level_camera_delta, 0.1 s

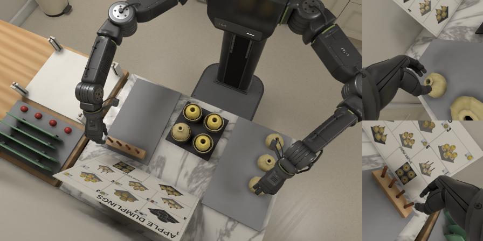R -336 906 300, 0 100 0, -10 0 -100, 9, tips 13 24 104, 13 55 106, 6 36 62, -9 34 55, -18 33 50. L 240 943 130, 0 100 0, 71 0 70, 32, tips 12 -17 104, 20 -62 105, 5 -62 105, -9 -34 55, -18 -33 50. Base. Camera 1017, -5 93 37, 100 5 0

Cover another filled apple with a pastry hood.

R500500500500500500501t500500500i500500500m500500500r500500499l500500500 L500512500500500500499t500500500i500500500m500500500r500500500l501500499 B500500500
